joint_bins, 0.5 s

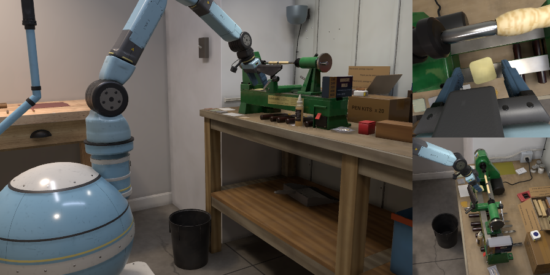R joints -1 26 6 99 -14 24 17, 917 63 1021, 52 0 -85, 0 -100 0, 73. Camera -179 -1414 1131, 47 86 -20, 88 -48 -1

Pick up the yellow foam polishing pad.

127 131 127 126 127 127 129 197
